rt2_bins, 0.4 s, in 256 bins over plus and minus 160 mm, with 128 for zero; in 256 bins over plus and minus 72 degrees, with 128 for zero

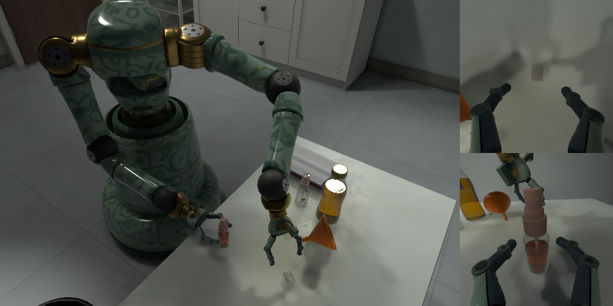R 494 186 42, 64 76 -14, 76 -64 0, 45, tips 0 -29 96, 0 28 97. L 591 318 55, 49 12 -86, 22 -98 -1, 58, tips 0 35 96, 0 -34 97. Camera 1008 124 730, -76 12 -64, 16 99 0

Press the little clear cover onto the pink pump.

0 128 128 128 128 128 128 114 128 128 128 128 128 128 139 130 106 128 128 128 155 128 122 128 128 139 127
